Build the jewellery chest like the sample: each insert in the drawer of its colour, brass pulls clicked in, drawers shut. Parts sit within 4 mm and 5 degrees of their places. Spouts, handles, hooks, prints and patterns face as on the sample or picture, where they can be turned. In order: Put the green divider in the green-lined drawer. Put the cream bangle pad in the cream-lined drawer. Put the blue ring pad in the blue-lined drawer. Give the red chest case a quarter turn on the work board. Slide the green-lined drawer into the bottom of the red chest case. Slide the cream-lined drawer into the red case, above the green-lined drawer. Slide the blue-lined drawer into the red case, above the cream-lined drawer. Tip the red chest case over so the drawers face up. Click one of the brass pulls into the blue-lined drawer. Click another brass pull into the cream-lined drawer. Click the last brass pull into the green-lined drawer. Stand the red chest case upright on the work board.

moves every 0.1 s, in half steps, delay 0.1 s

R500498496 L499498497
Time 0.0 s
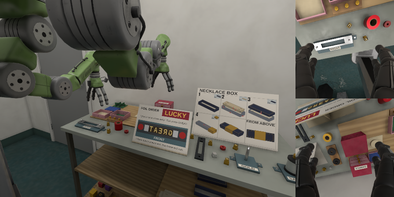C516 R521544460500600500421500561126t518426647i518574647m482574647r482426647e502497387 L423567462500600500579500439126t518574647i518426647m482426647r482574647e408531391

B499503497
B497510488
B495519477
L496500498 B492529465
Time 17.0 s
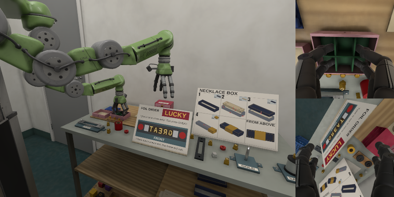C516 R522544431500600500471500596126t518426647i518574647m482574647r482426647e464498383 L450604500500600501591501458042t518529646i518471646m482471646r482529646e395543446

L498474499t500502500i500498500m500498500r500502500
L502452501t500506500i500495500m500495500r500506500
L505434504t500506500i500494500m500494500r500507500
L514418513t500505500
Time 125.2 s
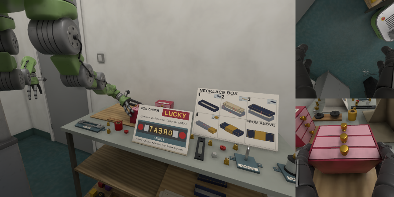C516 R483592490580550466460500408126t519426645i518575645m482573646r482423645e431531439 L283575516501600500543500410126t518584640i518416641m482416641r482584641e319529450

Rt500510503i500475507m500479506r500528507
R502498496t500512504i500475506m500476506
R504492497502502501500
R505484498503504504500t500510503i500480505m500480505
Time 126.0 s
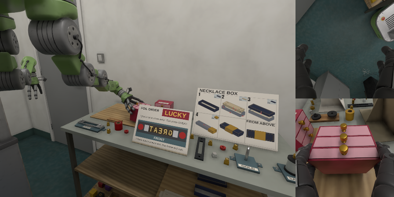C516 R486585491567561458446500416126t519428646i518570647m482570647r482428646e436524444 L283575516500600500543500410126t518584640i518416641m482416641r482584641e319529450

R531462508524546529500
R535472506528548529500
R535480501531548528500
R532484498533548524500
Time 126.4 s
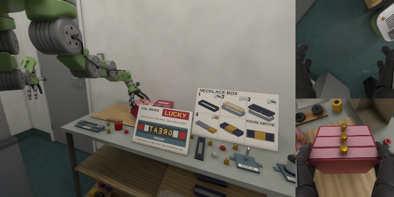C516 R492580493540579453423500436126t519428646i518570647m482570647r482428646e449514448 L283575517500600500543500410126t518584640i518416641m482416641r482584641e319529450

R529488494534548521500
R528490491538548518500
R527494489540548514500
R527496484539548512500
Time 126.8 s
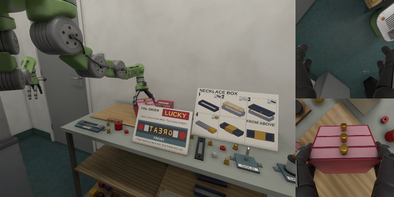C516 R498579493509595471404501472126t519428646i518570647m482570647r482428646e459519441 L283575516501600500543500410126t518584640i518416641m482416641r482584641e319529450

R526500482540548508500
R525500481540548504500
R521504479540548499500
R520504476542548496500t499510503i501482505r501524506
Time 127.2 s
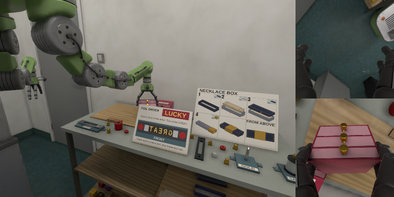C516 R502580490500600495400500503126t519428646i518570647m482570647r482428646e462534427 L283575516500600500543500410126t518584640i518416641m482416641r482584641e319529450

R519508474541548493500
R517510473538548489500
R516518470538548485500
R515524469537548482500
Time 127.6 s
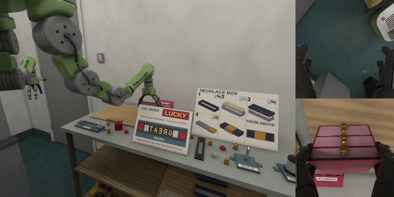C516 R507583486510597523408501538126t519428646i518570647m482570647r482428646e456551411 L283575516500600500543500410126t518584640i518416641m482416641r482584641e319529450

R513528473530542483500
R508528477525532485500
R505528485517522488500
R502522490509512491500
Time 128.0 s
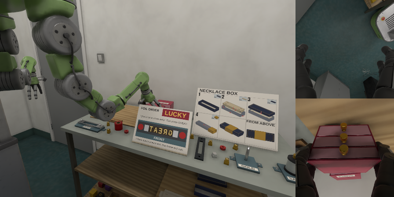C516 R510590481530588537423500564126t519428646i518570647m482570647r482428646e447560399 L283575516500600500543500410126t518584640i518416641m482416641r482584641e319529450

R503512495504506495500
R500506496
hold
hold
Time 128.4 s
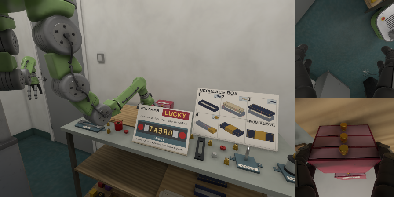C516 R510592481533587538425500566126t519428646i518570647m482570647r482428646e446561398 L283575516500600500543500410126t518584640i518416641m482416641r482584641e319529450

R499500497t499505502i500491503m500491503r500512504
R499498497t500499500i500500501m500500501r500500501
Ri500501500m500501500r500499500
R501500498t500499500i500500501r500500501
Rt500499501i500500501m500500501r500501501
R500496496t500499500i500500501m500500501r500500501
R496490494t500493496i500506496m500507496r500495497
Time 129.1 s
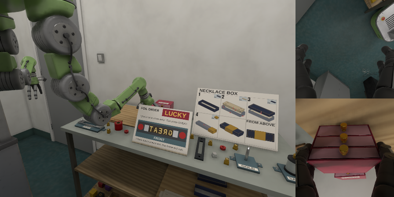C516 R510592480533586538425500566126t519423645i518576646m482576646r482422645e446561398 L283575516500600500543500410126t518584640i518416641m482416641r482584641e319529450

R494480490t499490493i500510493m500510493r500491494
R488462483t499492495i500510493
R484444477t500497499i500505497m500505497r500496497
R482432476t500501501
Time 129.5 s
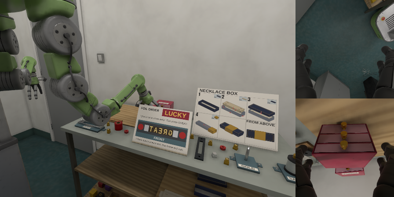C516 R507583477533586538425500566126t518415640i518585640m482584640r482415640e445561397 L283575516500600500543500410126t518584640i518416641m482416641r482584641e319529450

R483430479i500499501r500501501
R487442485
R494462490
R498480495
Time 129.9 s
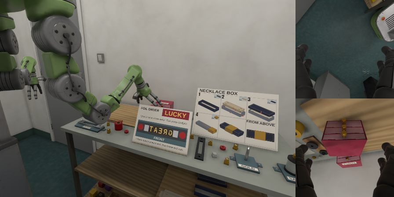C516 R505572475533586538425500566126t518416640i518584641m482584640r482416641e445559398 L283575516500600500543500410126t518584640i518416641m482416641r482584641e319529450

hold
hold
hold
hold
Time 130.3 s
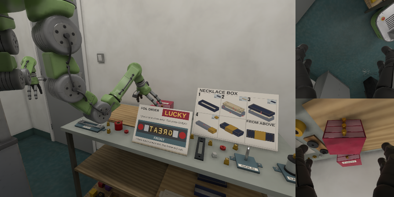C516 R505572475533587538425500566126t518416640i518584641m482584640r482416641e446559398 L283575516500600500543500410126t518584640i518416641m482416641r482584641e319529450

hold
hold
hold
hold
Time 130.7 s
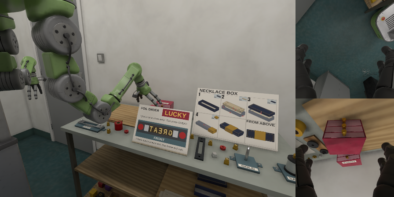C516 R505572475533587538425500566126t518416640i518584641m482584640r482416641e446559398 L283575516500600500543500410126t518584640i518416641m482416641r482584641e319529450

hold
hold
hold
hold
